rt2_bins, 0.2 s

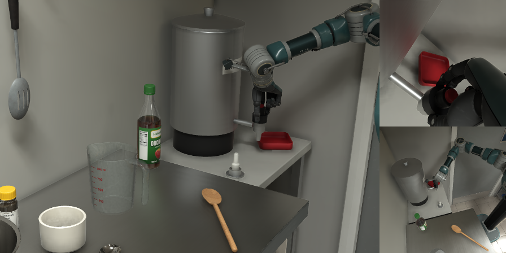R 509 -381 145, 1 1 -100, 0 -100 -1, 41, tips 15 18 125, 24 75 126, 6 74 126, -10 40 66, -21 39 60. Base. Camera -52 1382 776, 39 -85 -35, -91 -42 3

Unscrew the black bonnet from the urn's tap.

0 128 128 128 128 128 128 191 130 148 122 127 122 126 128 123 125 128 128 126 128 128 126 128 128 128
